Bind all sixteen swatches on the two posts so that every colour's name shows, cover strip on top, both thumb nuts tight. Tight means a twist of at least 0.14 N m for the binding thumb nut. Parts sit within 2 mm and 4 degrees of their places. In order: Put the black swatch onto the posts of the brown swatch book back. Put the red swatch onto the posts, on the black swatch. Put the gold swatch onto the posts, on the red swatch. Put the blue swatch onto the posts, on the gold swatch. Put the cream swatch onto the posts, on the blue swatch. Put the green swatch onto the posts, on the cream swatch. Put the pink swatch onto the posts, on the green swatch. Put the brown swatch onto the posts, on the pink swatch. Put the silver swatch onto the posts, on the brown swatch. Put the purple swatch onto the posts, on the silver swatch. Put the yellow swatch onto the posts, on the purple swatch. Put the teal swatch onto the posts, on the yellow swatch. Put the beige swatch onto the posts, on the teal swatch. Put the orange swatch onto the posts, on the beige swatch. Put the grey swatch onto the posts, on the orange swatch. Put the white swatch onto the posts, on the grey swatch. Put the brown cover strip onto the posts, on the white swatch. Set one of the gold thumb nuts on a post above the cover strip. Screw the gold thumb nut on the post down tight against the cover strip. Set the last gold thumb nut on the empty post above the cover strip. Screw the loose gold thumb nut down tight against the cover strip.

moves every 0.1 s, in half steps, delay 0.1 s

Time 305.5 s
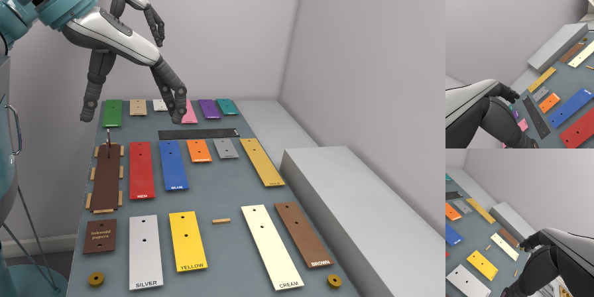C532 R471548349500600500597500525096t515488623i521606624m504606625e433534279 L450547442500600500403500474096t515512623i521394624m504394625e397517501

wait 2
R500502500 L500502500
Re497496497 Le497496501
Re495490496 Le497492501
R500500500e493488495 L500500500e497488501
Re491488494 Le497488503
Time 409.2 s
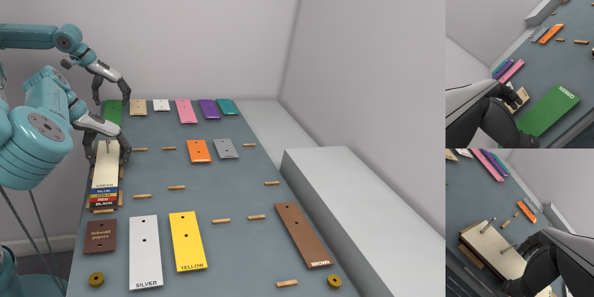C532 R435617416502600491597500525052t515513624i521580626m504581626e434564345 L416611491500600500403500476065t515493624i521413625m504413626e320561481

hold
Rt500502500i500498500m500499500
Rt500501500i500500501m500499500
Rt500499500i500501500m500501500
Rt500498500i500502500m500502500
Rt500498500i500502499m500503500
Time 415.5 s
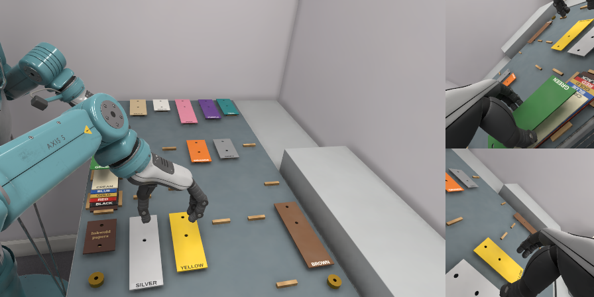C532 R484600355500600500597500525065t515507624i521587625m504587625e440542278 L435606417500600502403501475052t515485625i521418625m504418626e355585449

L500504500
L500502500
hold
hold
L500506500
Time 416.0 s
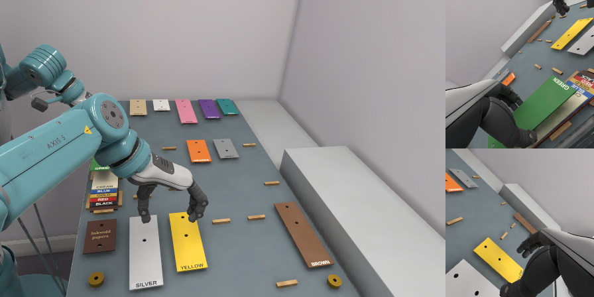C532 R484600355500600500597500525065t515507624i521587625m504587625e440542278 L435606417500600502403501475052t515485625i521418625m504418626e355585449

L500514500
L500516500
L500514500
L500508500
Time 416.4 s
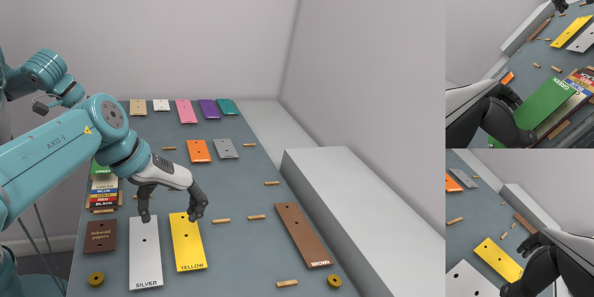C532 R484600355500600500597500525065t515507624i521587625m504587625e440542278 L435609417500600502403501475052t515485625i521418625m504418626e354585449

hold
hold
L500508500
L498514499
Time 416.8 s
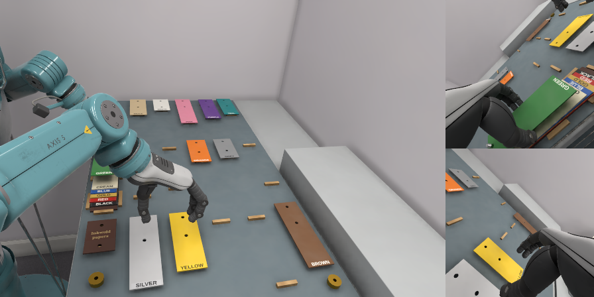C532 R484600355500600500597500525065t515507624i521587625m504587625e440542278 L435610417500600502403501475052t515485625i521418625m504418626e353585449

L498516499
L500514500502500501500
hold
hold
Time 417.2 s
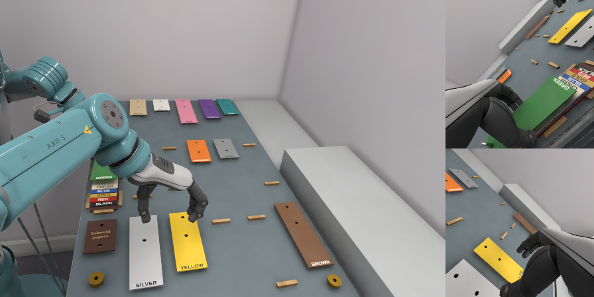C532 R484600355500600500597500525065t515507624i521587625m504587625e440542278 L435613417500600503403501475052t515485625i521418625m504418626e352585449

L500500500
hold
L500502500
L500508500
L500512500
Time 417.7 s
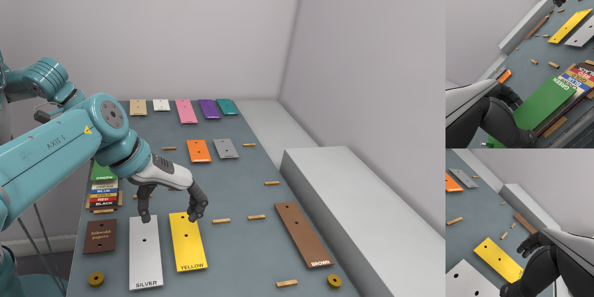C532 R484600355500600500597500525065t515507624i521587625m504587625e440542278 L435613417500600503403501475052t515485625i521418625m504418626e352585449

L500514500
L500514500
L500510500
hold
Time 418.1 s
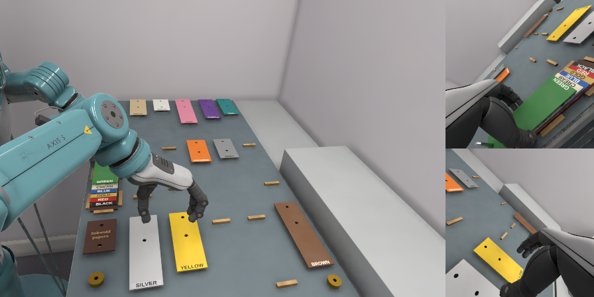C532 R484600355500600500597500525065t515507624i521587625m504587625e440542278 L435616417500600503403501475052t515485625i521418625m504418626e352585450

hold
Lt500498500i500502500m500503500
Lt500499500i500501500m500501500
Lt500501500i500499500m500499500
Lt500501500i500498500m500498500
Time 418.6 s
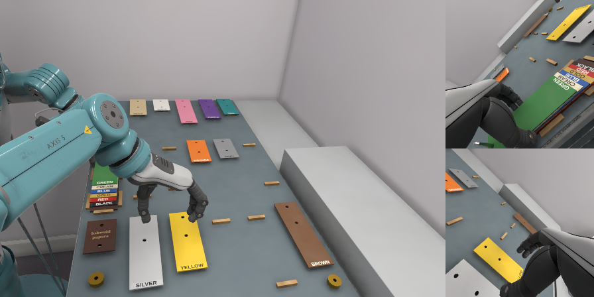C532 R484601355500600500597500525065t515507624i521587625m504587625e440542278 L435616417500600503403501475053t515486625i521418625m504418626e352585450

Lt500502500i500498500m500498500
Lt500502500i500497500m500497500
Lt500506500i500495500m500496500
L500496500i500498500m500497500
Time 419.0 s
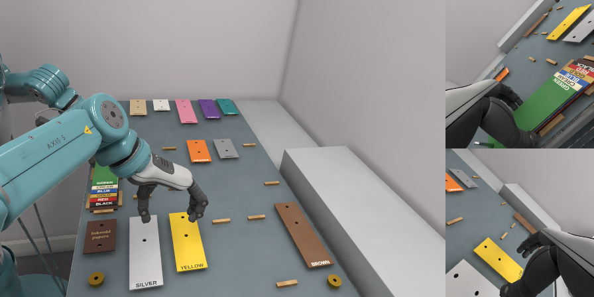C532 R484600355500600500597500525065t515507624i521587625m504587625e440542278 L435617417500600503403501475057t515488625i521415625m504415626e351585450

L500482500
L502466501
L503446508
L510434519e532500506
